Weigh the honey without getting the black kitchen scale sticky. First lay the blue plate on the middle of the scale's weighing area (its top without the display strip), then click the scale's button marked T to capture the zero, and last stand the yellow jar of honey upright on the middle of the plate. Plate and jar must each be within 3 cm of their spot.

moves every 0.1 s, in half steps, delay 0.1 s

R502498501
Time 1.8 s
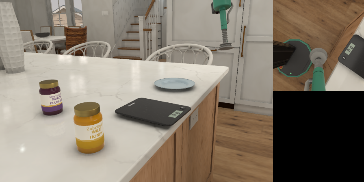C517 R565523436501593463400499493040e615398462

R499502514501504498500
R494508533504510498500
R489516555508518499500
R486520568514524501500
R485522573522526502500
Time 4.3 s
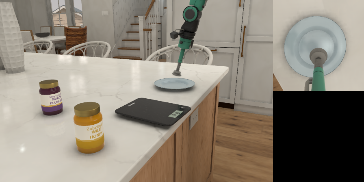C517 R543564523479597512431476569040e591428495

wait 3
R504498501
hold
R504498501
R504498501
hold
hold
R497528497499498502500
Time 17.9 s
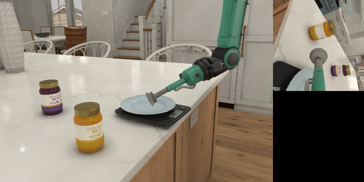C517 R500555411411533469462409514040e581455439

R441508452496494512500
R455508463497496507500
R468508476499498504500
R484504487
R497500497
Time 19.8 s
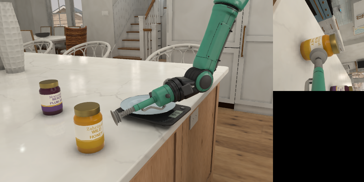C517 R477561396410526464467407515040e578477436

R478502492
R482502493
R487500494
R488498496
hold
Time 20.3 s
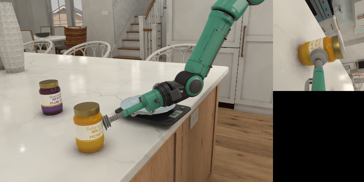C517 R471562394410526465467407515000e578481436

hold
hold
hold
R493486502
R506470512500502500500
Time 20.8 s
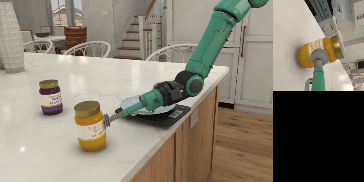C517 R471562394410525465468407515000e578483436

R520452529497504503500
R535450546497504503500
R546454563499506504500
R553460574499508504500
R559470579498510506500
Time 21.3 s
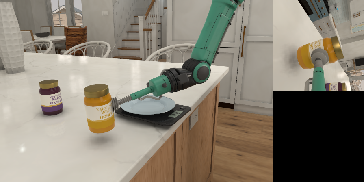C517 R479552403408523467470406517000e578468438

R561472580498510506500
R561480580498510506500
R561484580498512506500
R563494582498512506500
R561498580499514507500
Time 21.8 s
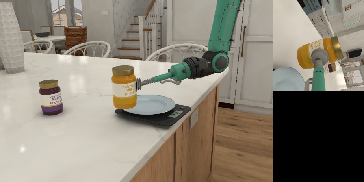C517 R497545426404517477478405522000e580457447

R558508578499514504500
R551514570499512504500
R540526556500510503500
R530534540500506503500
R514532521499504502500
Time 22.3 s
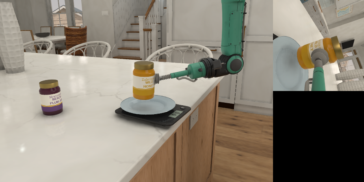C517 R510548443402513486484404524000e580460453

R507528511500502500500
R500514503
hold
hold
hold
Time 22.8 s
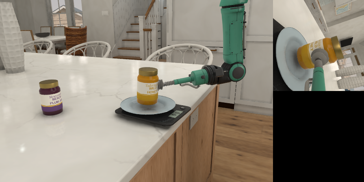C517 R513554446401512488485404524000e580466455

hold
hold
R496502499
R493502497
R493502497
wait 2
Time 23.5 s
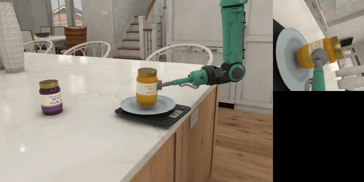C517 R512554446401512488485404524000e580466455

hold
R497500500
R498504499500500497500
R501508496501500496500
R504510495501500496500
R504510495501500496500
R503512497501500496500
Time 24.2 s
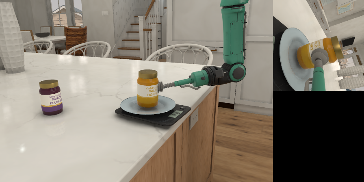C517 R513556445402515488483404524000e580466454

R500510500
R497510500
R497510500
R498514499
R497500500
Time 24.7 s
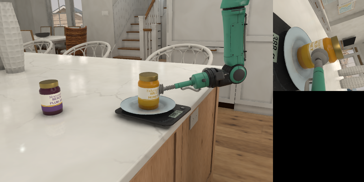C517 R513557445402515488483405524000e580468454

hold
hold
R498500499
hold
hold
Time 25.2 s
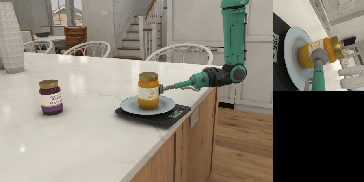C517 R513557445402516488482405524000e580467454

R501502498501500498530
R503500500
hold
hold
hold
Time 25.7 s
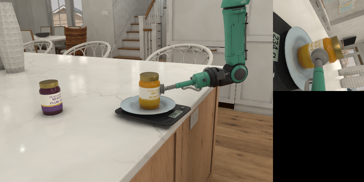C517 R514557445402516488482405523000e580467453

hold
hold
R507498501
hold
hold
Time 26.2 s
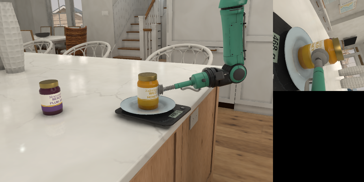C517 R513558445402516488481405523040e580467453

R502500501
R504498501498500499500
R523490503498500496500
R545478505500498490500
R558464508502498481500
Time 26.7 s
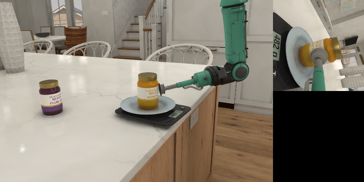C517 R516557445402519488479405524040e581465453

R558452508503500471500
R553448507504500467500
R547450505505498465500
R545450505505498465500
R545448505505500465500
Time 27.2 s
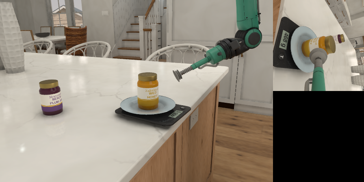C517 R530545446411544488454413520040e587438455

R543452507503500471500
R541458507502500476500
R526476506
R509490502
hold
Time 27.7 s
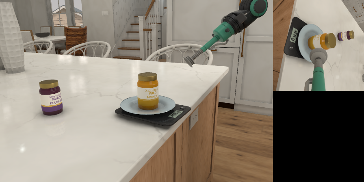C517 R539535448422561489438424518040e601414457

hold
hold
hold
R503498503
R506496505
hold
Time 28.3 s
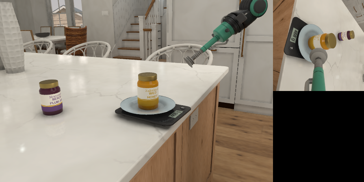C517 R538535448422561489438424518040e602414457

hold
hold
hold
hold
hold
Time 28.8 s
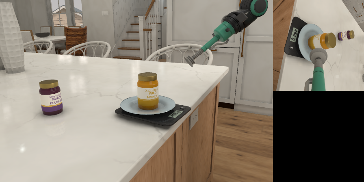C517 R539535448422561489438424518040e602414457

hold
hold
hold
hold
hold
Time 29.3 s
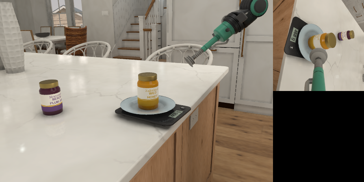C517 R539535448422561489438424518040e602414457

done
